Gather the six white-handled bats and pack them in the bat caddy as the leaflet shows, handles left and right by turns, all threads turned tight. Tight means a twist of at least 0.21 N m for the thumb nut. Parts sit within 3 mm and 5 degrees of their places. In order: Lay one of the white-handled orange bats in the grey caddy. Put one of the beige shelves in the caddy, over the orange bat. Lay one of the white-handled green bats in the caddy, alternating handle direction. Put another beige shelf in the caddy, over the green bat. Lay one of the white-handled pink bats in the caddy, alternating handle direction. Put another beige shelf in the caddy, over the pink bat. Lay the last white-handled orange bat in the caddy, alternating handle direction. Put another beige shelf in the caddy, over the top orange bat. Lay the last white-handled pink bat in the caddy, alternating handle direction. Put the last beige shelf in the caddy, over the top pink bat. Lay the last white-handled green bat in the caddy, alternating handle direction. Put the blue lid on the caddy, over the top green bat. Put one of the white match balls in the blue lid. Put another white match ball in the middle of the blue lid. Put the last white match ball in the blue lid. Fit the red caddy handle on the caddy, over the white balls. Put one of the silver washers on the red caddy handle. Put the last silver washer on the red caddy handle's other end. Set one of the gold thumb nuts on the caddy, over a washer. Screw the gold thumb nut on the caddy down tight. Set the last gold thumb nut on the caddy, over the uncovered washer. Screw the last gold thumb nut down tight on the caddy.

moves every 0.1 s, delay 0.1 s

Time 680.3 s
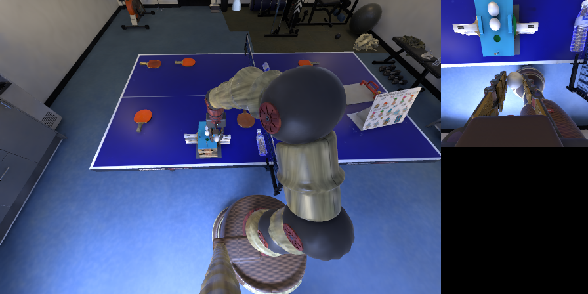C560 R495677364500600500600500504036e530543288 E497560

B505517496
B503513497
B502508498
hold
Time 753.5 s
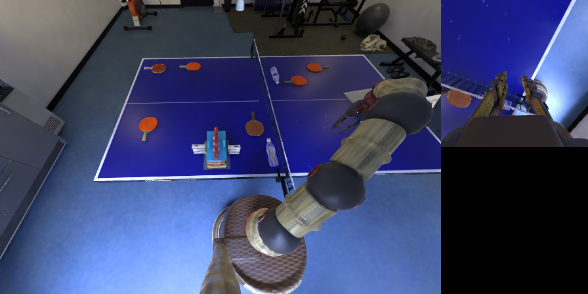C561 R675680380500600499545499411035e606572309 E497560

B458487492
B458487492
B466489493
B481493496
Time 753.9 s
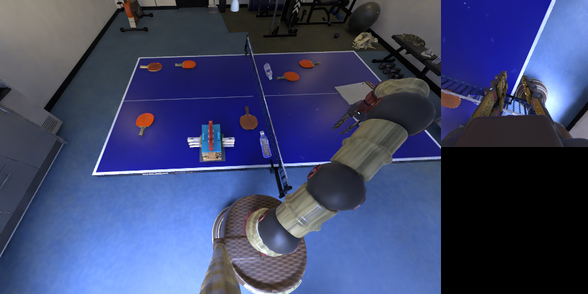C560 R675679381499600500545500411035e604572313 E497560

hold
B499498500
B499495501
B498492503
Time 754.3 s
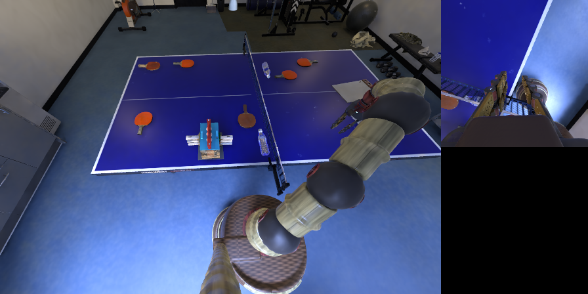C561 R674680381500600499545499411035e606572310 E497560

R503496492501501500500 B497489503
B496486503
B496484504
B495481505
